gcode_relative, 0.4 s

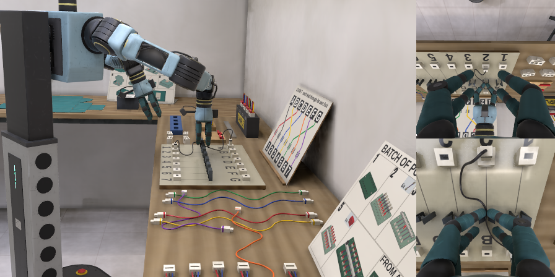R 447 -277 60, 0 0 -100, 63 78 0, 0, tips 19 -7 130, 19 10 130, -19 20 131, -19 -20 131. L 304 -160 161, 32 -26 -91, 63 78 0, 39, tips 18 28 131, 19 -27 131, -19 -28 131, -19 28 131. Base. Camera -784 -1591 509, 67 70 -24, 73 -69 3

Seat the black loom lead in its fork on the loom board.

T1 G91 G1 X3.0 Y2.9 Z-21.0 A0.0 B0.0 C0.0 S0.0
